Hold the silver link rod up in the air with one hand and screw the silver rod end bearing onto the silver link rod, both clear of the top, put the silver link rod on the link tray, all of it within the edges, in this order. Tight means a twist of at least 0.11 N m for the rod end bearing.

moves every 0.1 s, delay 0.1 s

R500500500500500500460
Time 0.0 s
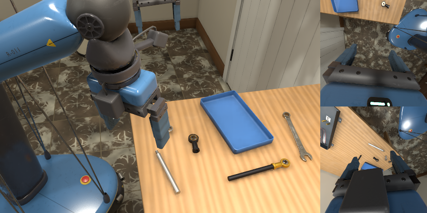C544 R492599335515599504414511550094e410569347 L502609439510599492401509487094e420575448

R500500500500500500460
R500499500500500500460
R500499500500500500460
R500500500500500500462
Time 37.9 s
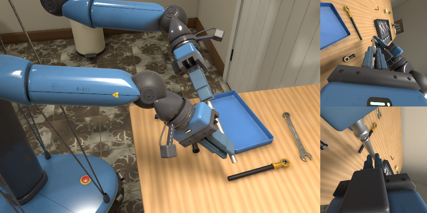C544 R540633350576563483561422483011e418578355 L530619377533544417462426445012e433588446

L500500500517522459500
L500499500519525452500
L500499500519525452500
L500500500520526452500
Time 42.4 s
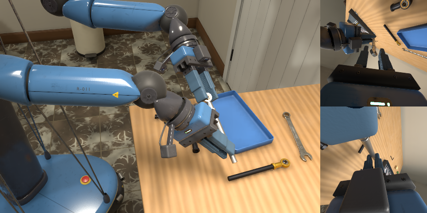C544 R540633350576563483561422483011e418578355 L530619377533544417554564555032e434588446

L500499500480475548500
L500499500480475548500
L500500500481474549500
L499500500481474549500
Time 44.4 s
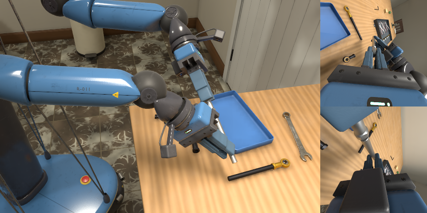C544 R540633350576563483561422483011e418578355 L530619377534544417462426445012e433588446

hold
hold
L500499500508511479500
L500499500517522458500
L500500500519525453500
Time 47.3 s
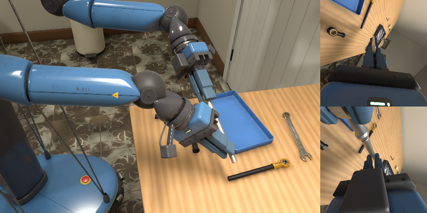C544 R540633350576563483561422483011e418578355 L530619376533545417521411460012e434587446

hold
hold
hold
L499500500500500500500
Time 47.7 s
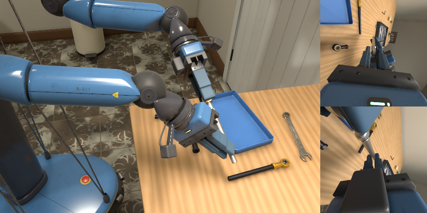C544 R540633350576563483561422483011e418578355 L531619376533544417503411454032e434587446

hold
hold
hold
L500499500491489520500
L500499500483478541500
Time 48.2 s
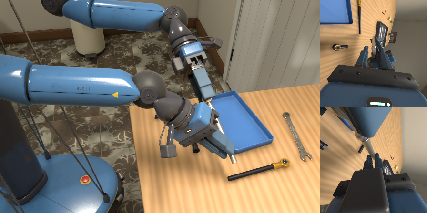C544 R540633350576563483561422483011e418578355 L530619376533544417508411456032e434587446

L500500500481475548500
L500500500481475548500
L500500500480474548500
L500499500480474548500
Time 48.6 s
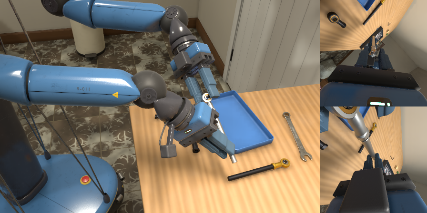C544 R540633350576563483561422483011e418578355 L531619376533544417577437497032e434587446

L499499500480474549500
L499499500481475549500
L499500500481475548500
L500500500480474548500
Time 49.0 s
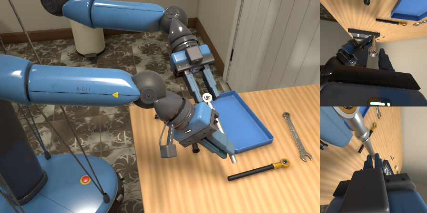C544 R540633350576563483561422483011e418578355 L530619376533544417590511542032e434587446

L500500500480474548500
L500499500480475548500
L500499500480475548500
L500500500481474549500
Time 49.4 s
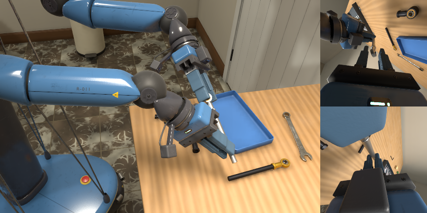C544 R540633350576563483561422483011e418578355 L530619376533544417535576554032e434587446

L499500500481474549500
L499499500480475548500
L499499500480475548500
L500500500481474548500
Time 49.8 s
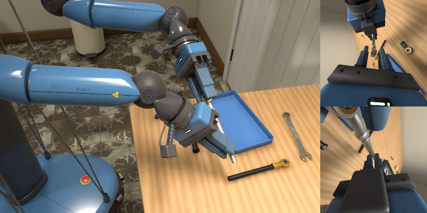C544 R540633350576563483561422483011e418578355 L530619376533544417453584526032e434587446

L500500500481474548500
L500499500480474548500
L500499500480474548500
L499500501480474548500
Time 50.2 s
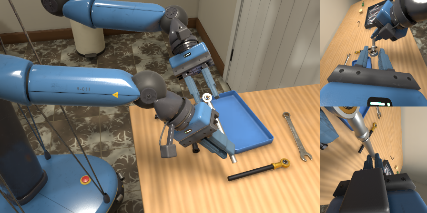C544 R540633350576563483561422483011e418578355 L531619376533544417407529478032e434587446

L499500501481475548500
L500499500481475548500
L500499500480474548500
L500500500482476545468
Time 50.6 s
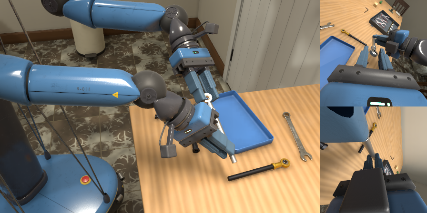C544 R540633350576563483561422483011e418578355 L530619376533544417431451447032e434587446

L500500500489485527500
L500499500496495509500
hold
hold
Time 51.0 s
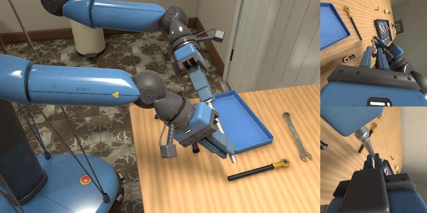C544 R540633350576563483561422483011e418578355 L530619376533544417462425446012e434587446

hold
hold
hold
L499500500509511479500
L499500500517522458500
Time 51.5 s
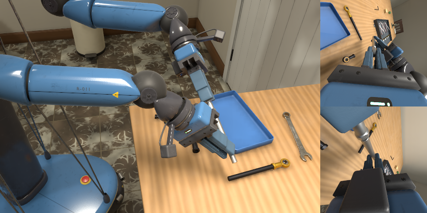C544 R540633350576563483561422483011e418578355 L530619376533544417448435445012e434587446

L500500500519525453500
L500500500519525452500
L500499500520526451500
L500499500520526452500
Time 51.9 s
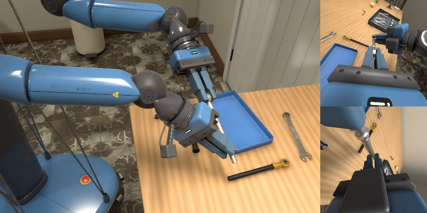C544 R541633350576563483561422483011e418578355 L530619376533544417406506466012e434587446

L500500500519526452500
L500500500519525451500
L500499500519525452500
L500499500520526452500
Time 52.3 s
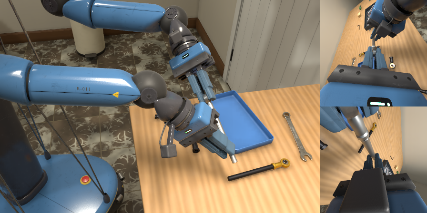C544 R541633350576563483561422483011e418578355 L530619376533544417434574513012e434587446

L500499500520526451500
L500500500519525451500
L500500500519525452500
L500499500520526452500
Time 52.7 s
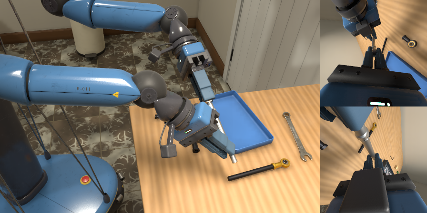C544 R541633350576563483561422483011e418578355 L530619376533544417511586550012e434587446

L500499500520526452500
L500499500519525452500
L500500500519526451500
L499500500519526451500
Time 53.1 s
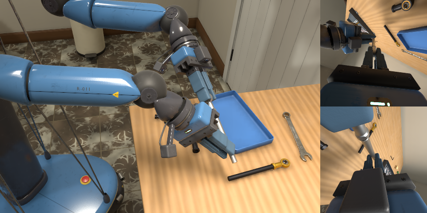C544 R540633350576563483561422483011e418578355 L531619376533544417580533549012e434587446

L499499500519525452500
L500499499520525452500
L500499499520526451500
L500499500519526451500
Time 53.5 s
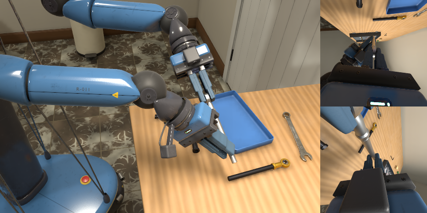C544 R540633350576563483561422483011e418578355 L531619376533545417589455511012e434587446

L500500500519526452500
L499500500519525452500
L499499500519525452500
L499499500518524455520
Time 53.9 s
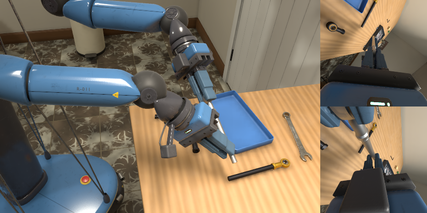C544 R540633350576563483561422483011e418578355 L530619376533544417530411465012e434587446

L500499499511515472500
hold
L500500500
L500500500500500500500
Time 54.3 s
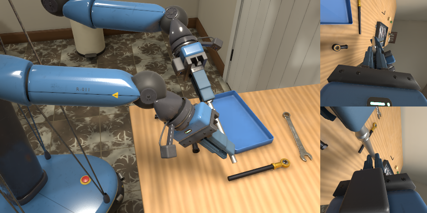C544 R540633350576563483561422483011e418578355 L531619376533544417503411454022e434587446

hold
hold
hold
L499500500492489520500
L499500500483478541500
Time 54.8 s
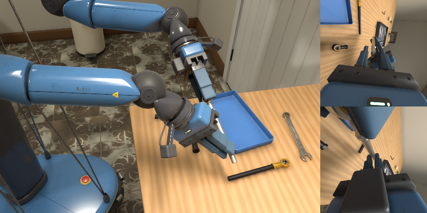C544 R540633350576563483561422483011e418578355 L531619376533544417508411456032e434587446

L500499500480475548500
L500499501480474548500
L500500500481474548500
L499500500481475548500
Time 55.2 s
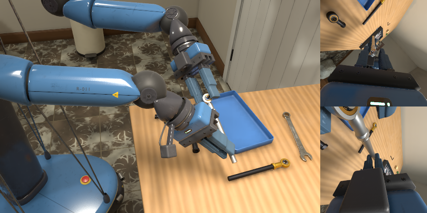C544 R540633350576563483561422483011e418578355 L530619376534544417578437498032e434587446

L500499500480475548500
L500499500480474548500
L500500500480474548500
L499500500480475548500
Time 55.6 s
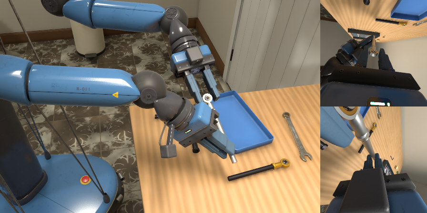C544 R540633350576563483561422483011e418578355 L531619376534544417590510542032e434587446

L499499500480475549500
L500499500481475548500
L500500500481475548500
L500500500480474548500
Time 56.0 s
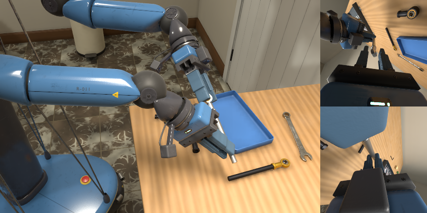C544 R540633350576563483561422483011e418578355 L531619376533544417535576555032e434587446

L500499500480474548500
L499499500480475548500
L499500500480475548500
L500500500481474549500
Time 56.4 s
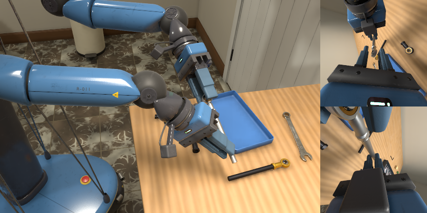C544 R540633350576563483561422483011e418578355 L530619376533544417453585526032e434587446

L500499500481474549500
L500499500480474548500
L499500500480474548500
L499500501480475548500
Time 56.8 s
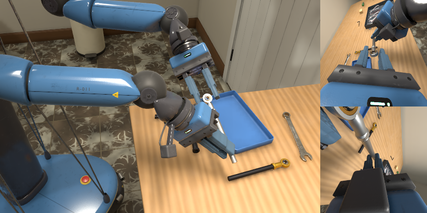C544 R540633350576563483561422483011e418578355 L531619376533544417407529478032e434587446

L500500500480475548500
L500499500481474548500
L500499500481474548500
L499500500482476544468
